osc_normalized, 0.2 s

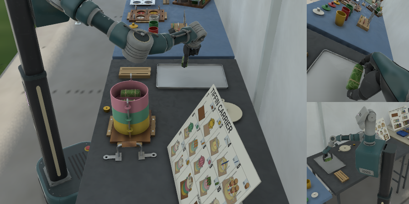R 570 -246 78, -13 9 -99, 61 79 -1, 47, tips 15 4 125, 15 90 125, 6 44 64, -10 41 57, -21 41 52. Base. Camera -255 -1462 867, 38 72 -58, 88 -48 -1

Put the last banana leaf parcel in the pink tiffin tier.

[-0.094, -0.053, 0.175, -0.010, -0.002, -0.214, 0.32, 0.000, 0.000, 0.000, 0.000, 0.000, 0.000, 0.000, 0.006, -0.009, 0.000, 0.000, 0.000, -0.003, 0.006, -0.011, 0.000, 0.000, 0.000]
